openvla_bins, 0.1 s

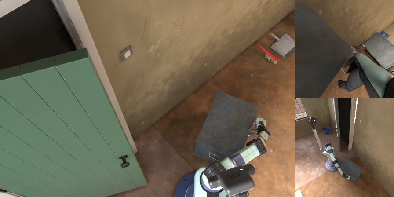R 924 212 2307, 13 23 96, 15 -97 21, 27, tips 15 18 125, 15 76 126, 6 44 75, -10 41 66, -22 39 60. Camera 2598, -8 -46 -88

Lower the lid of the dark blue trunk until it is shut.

128 128 127 128 128 128 71 128 128 128 128 128 128 128 128 128 128 128 128 128 128 128
